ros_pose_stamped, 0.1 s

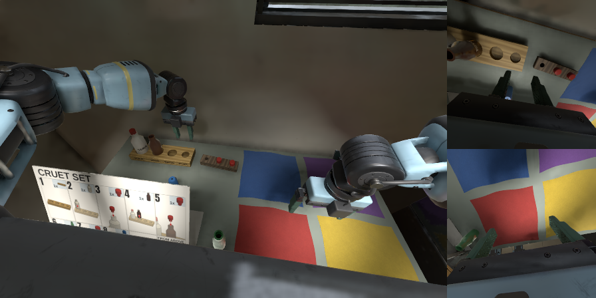R 330 -205 982, 0 0 -100, 0 -100 0, 110. L 583 230 961, 0 -1 -100, 0 -100 1, 44. Base. Head 8 48. Camera 132 11 1407, 66 9 -74, 14 -99 0
right_pose: {position: {x: 0.3298, y: -0.2045, z: 0.9824}, orientation: {x: 1.000, y: 0.000, z: 0.001, w: 0.000}}
right_gripper: {position: 0.1100}
left_pose: {position: {x: 0.5830, y: 0.2305, z: 0.9607}, orientation: {x: 1.000, y: -0.002, z: 0.001, w: 0.005}}
left_gripper: {position: 0.0435}
base: {forward: 0.0000, left: 0.0000, turn_left: 0.000}
head: {pan: 0.139, tilt: 0.836}

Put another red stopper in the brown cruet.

right_pose: {position: {x: 0.3299, y: -0.2044, z: 0.9831}, orientation: {x: 1.000, y: 0.000, z: 0.002, w: 0.000}}
left_pose: {position: {x: 0.5817, y: 0.1890, z: 0.9487}, orientation: {x: 1.000, y: -0.003, z: 0.002, w: 0.007}}
